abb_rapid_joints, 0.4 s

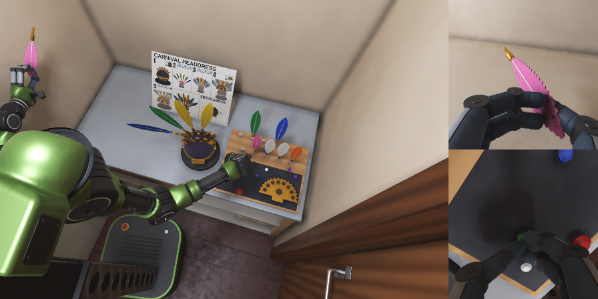R joints 53 7 76 36 -83 88, 378 -523 837, -7 -5 -100, -81 -57 8, 0, tips 0 -7 144, 12 10 148, -12 3 144. L joints 7 -18 133 7 -43 -6, 558 263 1274, 92 5 38, 38 1 -93, 0, tips 0 22 146, 12 13 123, -12 14 121. Torso joints 768. Base. Camera -46 -524 2022, 42 5 -91, 11 -99 0
T_ROB_R: MoveAbsJ [52.5,7.0,76.4,35.5,-83.4,88.1], vmax, fine, tool0;
T_ROB_R: g_MoveTo 0.0;
T_ROB_R: Set_thumb [0.0,-6.5,144.2];
T_ROB_R: Set_index [11.5,9.8,147.5];
T_ROB_R: Set_middle [-11.5,3.1,144.5];
T_ROB_L: MoveAbsJ [7.3,-18.0,133.5,6.5,-43.5,-5.6], vmax, fine, tool0;
T_ROB_L: g_MoveTo 0.0;
T_ROB_L: Set_thumb [0.0,21.8,145.6];
T_ROB_L: Set_index [11.5,12.7,123.4];
T_ROB_L: Set_middle [-11.5,14.1,121.1];
Set_torso [768.2];
Set_base [0.0,0.0,0.0];

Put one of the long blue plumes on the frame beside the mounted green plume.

T_ROB_R: MoveAbsJ [52.5,6.3,80.3,35.3,-85.9,90.0], vmax, fine, tool0;
T_ROB_R: g_MoveTo 48.5;
T_ROB_R: Set_thumb [0.0,-35.8,145.2];
T_ROB_R: Set_index [11.5,34.2,146.4];
T_ROB_R: Set_middle [-11.5,32.7,146.7];
T_ROB_L: g_MoveTo 0.4;
T_ROB_L: Set_thumb [0.0,8.5,141.1];
T_ROB_L: Set_index [11.5,15.1,122.5];
T_ROB_L: Set_middle [-11.5,17.2,119.9];
Set_base [-0.1,0.0,0.0];
